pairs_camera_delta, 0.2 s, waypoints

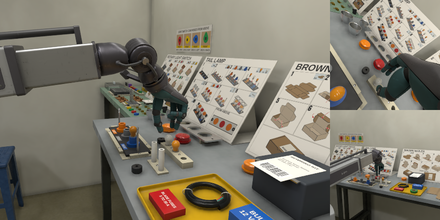R 8 47 714, -3 97 23, 73 -14 66, 38, tips 15 21 122, 24 74 123, 6 74 123, -8 32 78, -18 32 70. Base. Camera 282, 3 -97 -23

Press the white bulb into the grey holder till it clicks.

position x=+2 y=+1 z=+1 rotation rx=-0.1 ry=+0.3 rz=-0.3 grip=+1 thumb thumb_x=+0 thumb_y=-1 thumb_z=+1 index index_x=+0 index_y=+0 index_z=+0 middle middle_x=+0 middle_y=+0 middle_z=+0 ring ring_x=+0 ring_y=-1 ring_z=-1 little little_x=+0 little_y=+0 little_z=+1 | base forward=+0 left=+0 turn_left=+0.0
